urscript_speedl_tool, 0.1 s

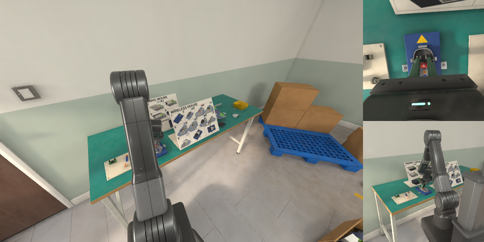R -197 644 642, -19 94 29, 83 0 56, 17. Base. Head -20 34. Camera 687, 0 57 82, 100 0 0

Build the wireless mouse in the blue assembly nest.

speedl(in_tool([-0.003, 0.000, 0.005, 0.00, 0.00, 0.00]), a=5)
rq_move(222)
set_base([0.000, 0.000, 0.00])
set_head([0.00, 0.00])
